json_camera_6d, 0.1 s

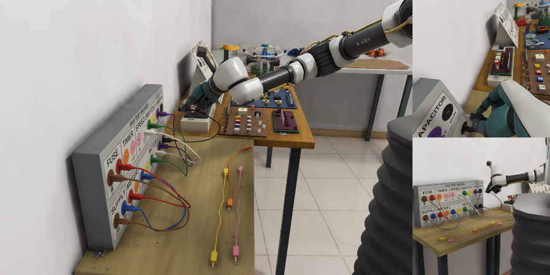R -69 -98 1072, -72 63 28, 10 -29 95, 1, tips 15 35 125, 16 57 126, 7 45 63, -10 43 56, -22 42 51. Base. Camera 532, 0 -91 -42
{"arm": {"position": [-0.069, -0.098, 1.072], "rotation": [-0.681, -0.717, -0.148, 0.104, -0.294, 0.950], "gripper": 0.001, "thumb": [0.015, 0.035, 0.125], "index": [0.016, 0.057, 0.126], "middle": [0.007, 0.045, 0.063], "ring": [-0.010, 0.043, 0.056], "little": [-0.022, 0.042, 0.051]}, "base": [0.000, 0.000, 0.000]}

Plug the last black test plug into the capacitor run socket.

{"arm": {"position": [-0.093, -0.101, 1.074], "rotation": [-0.679, -0.728, -0.092, 0.148, -0.259, 0.955], "gripper": 0.000, "thumb": [0.016, 0.048, 0.121], "index": [0.018, 0.044, 0.121], "middle": [0.007, 0.044, 0.063], "ring": [-0.011, 0.043, 0.056], "little": [-0.022, 0.042, 0.051]}, "base": [0.000, 0.000, 0.000]}
